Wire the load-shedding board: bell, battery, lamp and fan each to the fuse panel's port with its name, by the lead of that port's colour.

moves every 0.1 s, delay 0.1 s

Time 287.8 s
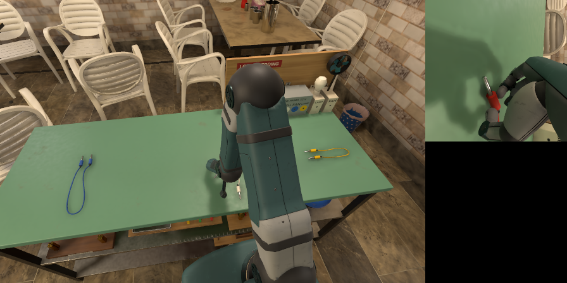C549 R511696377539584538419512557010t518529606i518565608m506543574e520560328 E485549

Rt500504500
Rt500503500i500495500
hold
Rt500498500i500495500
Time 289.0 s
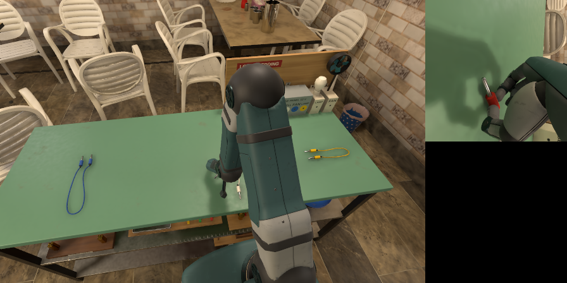C549 R511696377539584538419512557003t518534606i518558608m506543569e520560328 E485549

R502501507496507504500t500501500i500498499
R503502511493512507500
R503501514492516510500m500500501
R504501514492519511500m500500502
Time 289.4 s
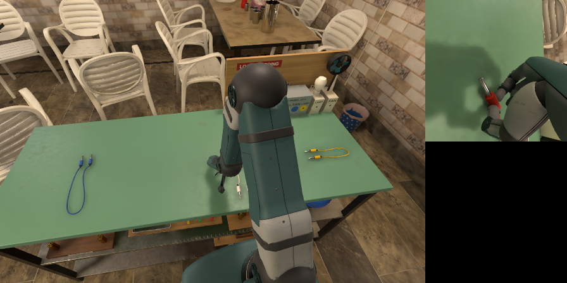C549 R511697381536590524428510568003t518533606i518558608m506543568e521560328 E485549

R504501513493520511500i500499500
R504501511493520512500t500500499m500500502
R503501510494520512500
R503501509496520512500
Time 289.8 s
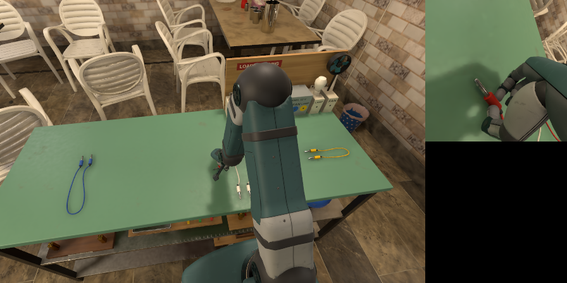C549 R512697385524597506449508586003t518533606i518558608m506543570e524560329 E485549

R503501508497520512500t500500501m500500501
R503501507497520512500
R502501505498520512500
R502501504499520513500
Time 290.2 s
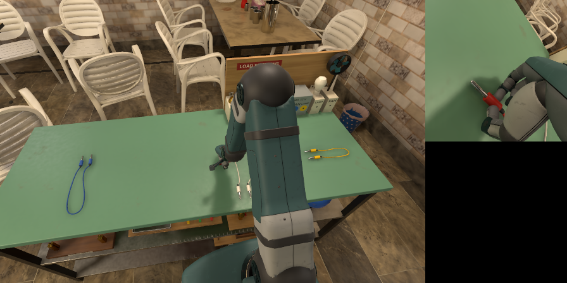C549 R513697387509600497472505596003t518533606i518558608m506543571e525561330 E485549

R502501504500520513500
R502501503501520513500
R502501502502520514500
R501501501503519514500
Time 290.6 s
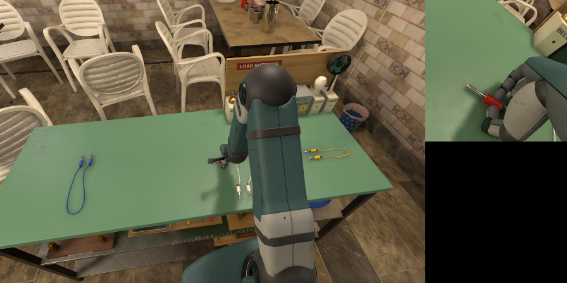C549 R512698389488599498501502600003t517533607i518558608m506543571e526562331 E485549

R501502500504518514500
R501502499506518515500
R500502499507517516500
R500501499507515515500
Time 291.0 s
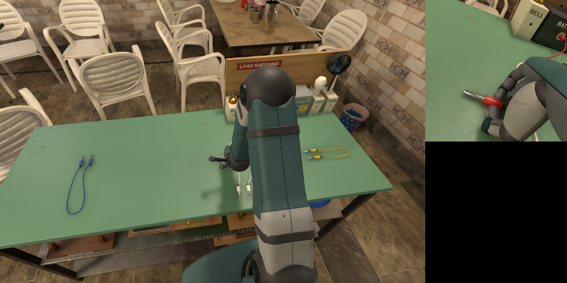C549 R512698389468594511528499596003t517533607i518559608m506543571e527564333 E485549

R500501499507512512500
R500501500505507508500
R500501500503503504500
R500501500501501501500
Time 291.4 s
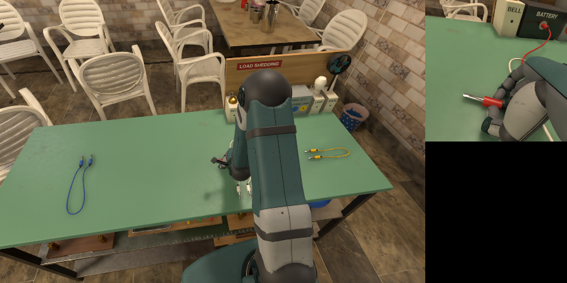C549 R511698389456586524542496591003t517533607i518559608m506543571e527568337 E485549

hold
hold
Rt500503499i501496498
Rt501508496i502492495m500501499
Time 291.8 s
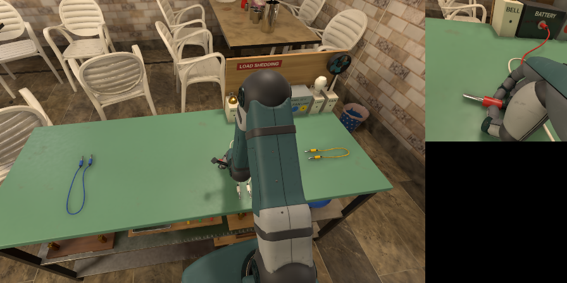C549 R511698389456586524543497590003t518533606i518559608m506543571e527568337 E485549

Rt501512494i502488493m500500497
Rt501511495i502490495
R501496501t500507497i501494498m500500497
R502491501t500505498i501496499m500500497
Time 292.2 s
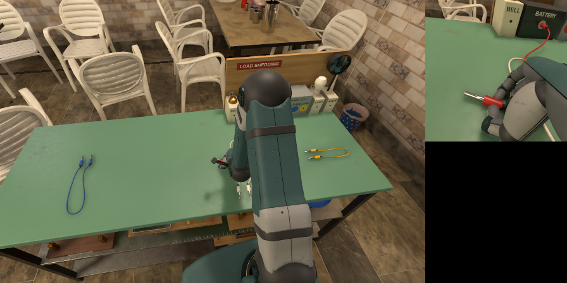C549 R511697389456586524542497590002t518534606i519557607m507543568e527567336 E485549

R503483502500501500500i500496498m500500497
R506477504499502501500i501495497m500500497
R518475511497507502500m500501498
R530476518495512504500
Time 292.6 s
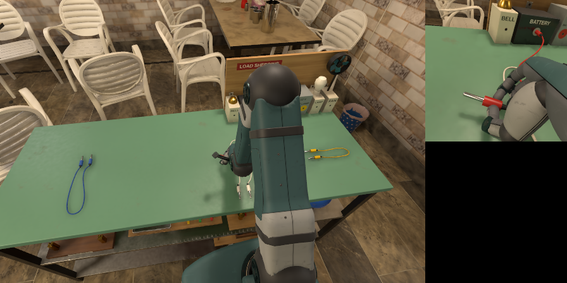C549 R514690391456586524545498589002t517534606i519557608m507544564e528562332 E485549

R540480524494515506500
R545484527493517507500
R548487528492518507500t501507496i501494497m500501499
R549489528492518507500t501508496i501493497
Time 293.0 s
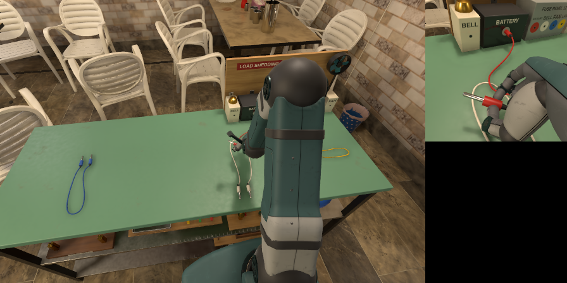C549 R530682401454585527564511576002t517534606i519557607m507544564e536556326 E485549

R550491528493518507500t501509495i501492496
R551492528493518507500t501510495i501491495
R551494528494517507500t502512494i502489494
R550496527494517507500
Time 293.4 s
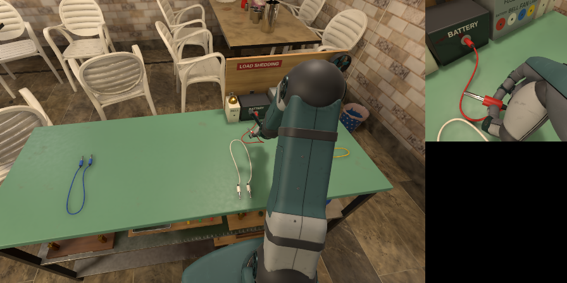C549 R550678414452583530579526555002t518534606i518557607m506545563e544558327 E485549

R550497528494517507500t501513493i502488494
R551498528494517507500
R551500528494516507500
R549503527494516507500
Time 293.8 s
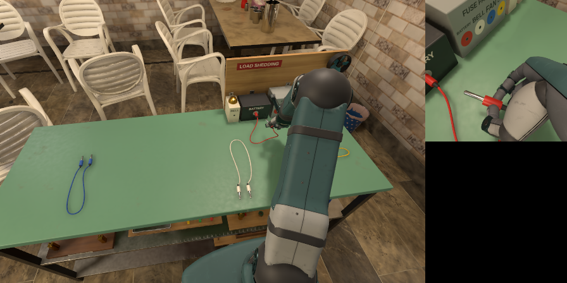C549 R570677426451580534586539531002t518534606i519557608m506545563e552564332 E485549

R541508528496513505500
R531512529497509504500
R519516527
R510517524
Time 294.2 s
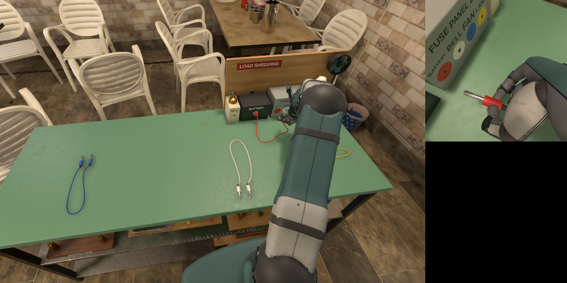C549 R586682440451579536587548513002t518534606i519557608m506545563e561582342 E485549

R504514518
R502509512
R501504505t501512494i502490495
R500501501t500508496i501493497
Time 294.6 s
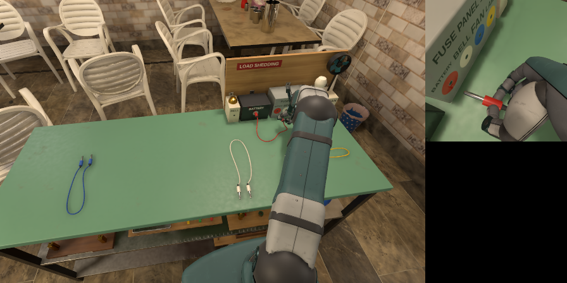C549 R587686445451579537587547514002t518534606i519557608m506545563e562590346 E485549

R500500500t501506497i501495498
hold
Ri501494497
R499501503498503502500
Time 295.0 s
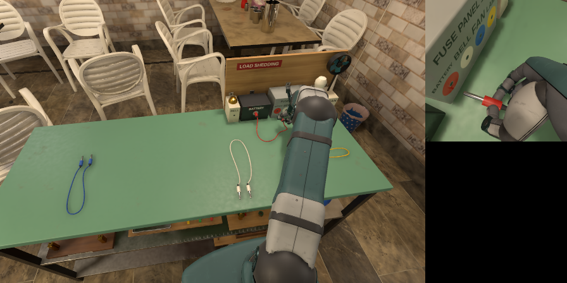C549 R587686445451579537587547514003t518534606i519557608m506545563e562590346 E485549

R499501507496506504500
R499502509496505504500
R499500510498503502500
R499499508
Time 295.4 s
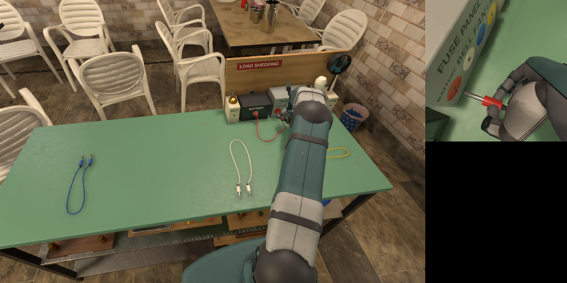C549 R586687449450578536585552506003t518534606i518557608m506545563e562596348 E485549

R499500506
R499500505500500500500t500506497
R499500505
R499500507
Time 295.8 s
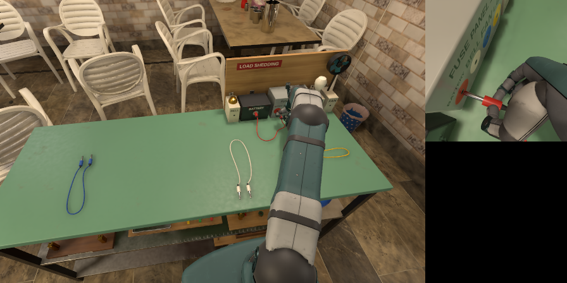C549 R586687451449578536585552506003t518534606i518557608m506545563e561598349 E485549

R499500508
R499500506500500500500
hold
hold
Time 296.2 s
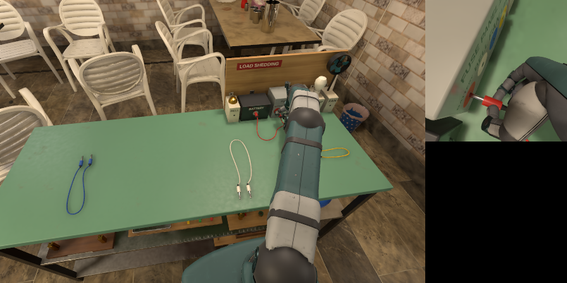C549 R586687454449578536585552506003t518534606i518557608m506545563e561602350 E485549

hold
Rt501510496i502491495m500500501
R500500501t501513494i503488493
R499500503t501513493
R499500505t501513493i501487492m500500499
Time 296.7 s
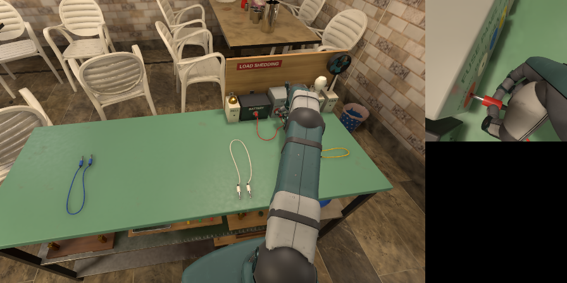C549 R586687454449578536585552506002t518534606i520557608m506545563e561602350 E485549

R498499507t502516491i498484489
R498499509t504518490i500482487
R498500511500500500500t506520488i505481487
R498501512t506522486i505479484
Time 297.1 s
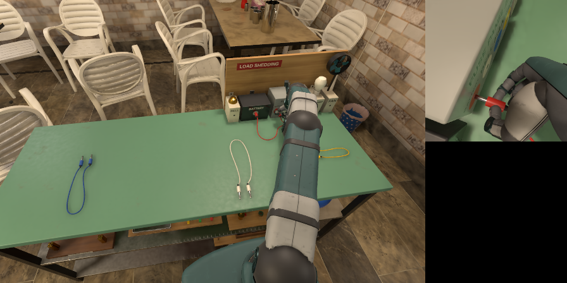C549 R585686456449578537585553506001t515535606i518557608m507545562e561606351 E485549

R498500512t507525484i506477482
R497500513t507525483i506476482
hold
R498500505500500500500
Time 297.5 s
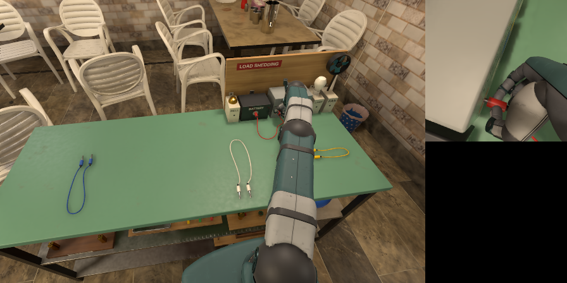C549 R585687460449578536585553506001t514535605i518557608m507545562e561617353 E485549

hold
hold
R499500502t506520488i505481487
R499500499t502507497i501493497
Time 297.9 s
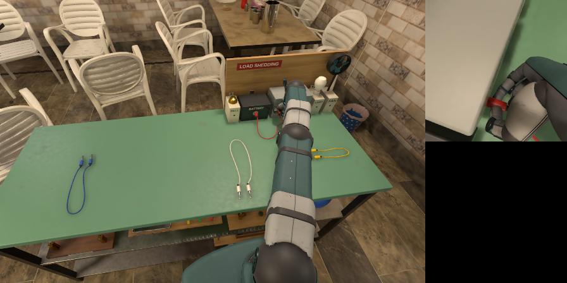C549 R585687461449578536585553505000t513536606i518557608m507545562e561619353 E485549

R500500498t500499500i500501500
R499501497t500496501i500503500
R500501494t500495500i500504499
R501501490t499496500
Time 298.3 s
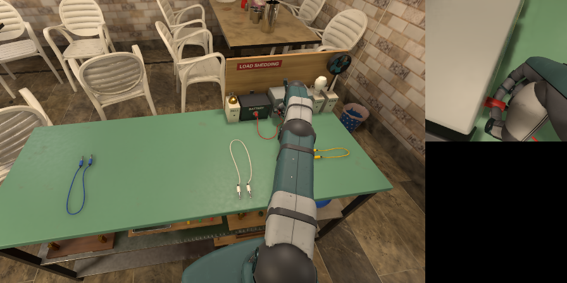C549 R585687460449578537585553506004t514534606i518559609m507545562e561614352 E485549

R502499489t500499499
R502499489t504505500i500495500m500498512
R501500492t504504500i500495500
R501500496500500500500t503504500i500495500
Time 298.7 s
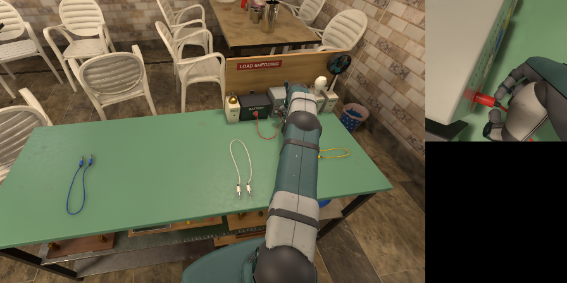C549 R585687455449578536585553506006t514531606i518561608m507544565e561605351 E485549

Rt501503500i500495500
R500500501i501495500
R499500503t500502500i500499500
R499500505
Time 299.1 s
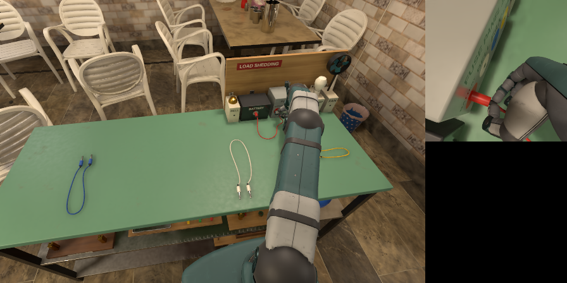C549 R585687455449578536585553506000t517536606i519554608m507543574e561604350 E485549

R499500506t501505497i501493496m500500499
R498500508t503512493i503486491m500500497
R498500509t503517489i504481487
R498499511m500500497
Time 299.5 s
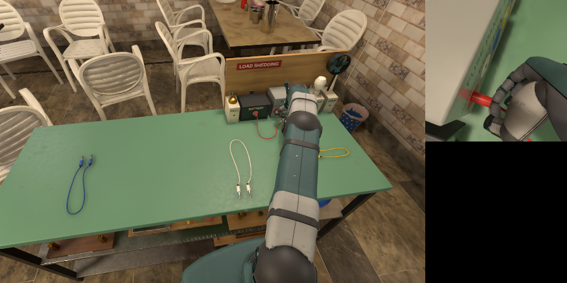C549 R585687456449578536585553505000t517537605i519553607m507543572e561607352 E485549

Ri504483489m500500497
R498498511m500500497
Rt504517489i504483489m500500497
Rm500500497
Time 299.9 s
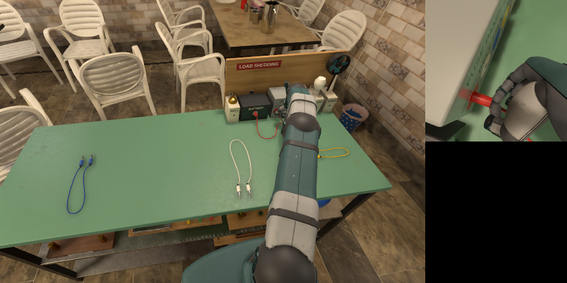C548 R585687456449578536585553505000t516537605i519553606m507543569e561608352 E485549

hold
R498498506t503511494i502490494m500500501
R499498501t502499499i500504499m500499503
R499498500t501490502i498514501m499500507
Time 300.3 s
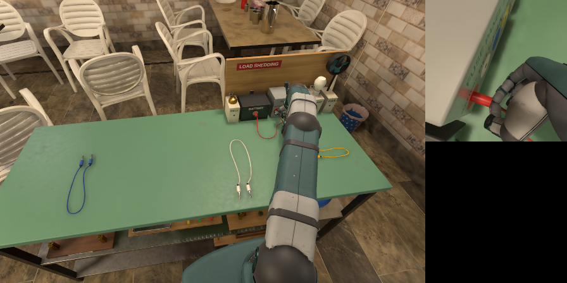C549 R585687456449578537585553505000t516537605i519553607m507543567e561606352 E485549

Rt501488502i498515501
R501499500500500500500t501487503i498513501m500501504
R502500499t500495500i499504500
R503496498
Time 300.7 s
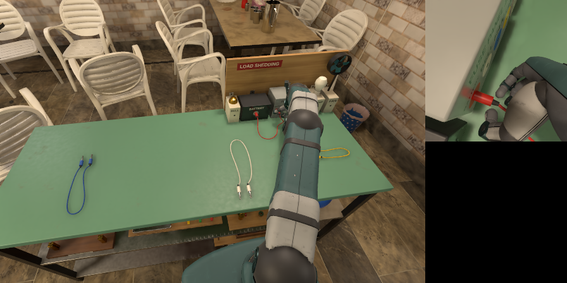C549 R586687455449578537585553505016t518525607i517569607m506543574e561604350 E485549

R504492497500501500500
R506486494t500501500
R507481490500502500500
R506477480
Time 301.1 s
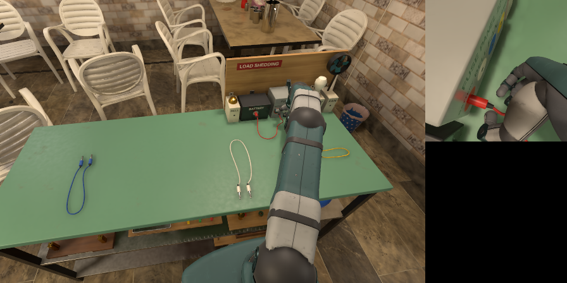C549 R587684454450578537585553505016t517525607i517568607m507544574e562601349 E485549

R499477472500499499500
R481482471500491497500
R462488476500483495500
R447494482500477493500
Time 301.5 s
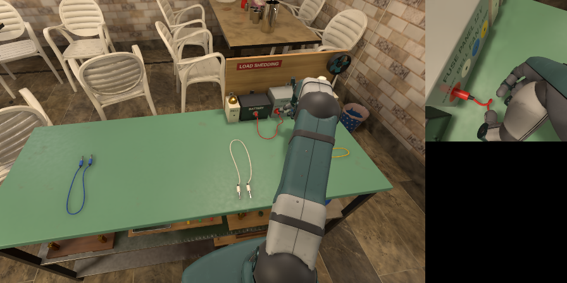C549 R583674442450579535586550511015t518526607i517568607m507544574e558579342 E485549

R440497486501474492500
R437499488502472492500
R436499488502471491500
R435499487502471491500
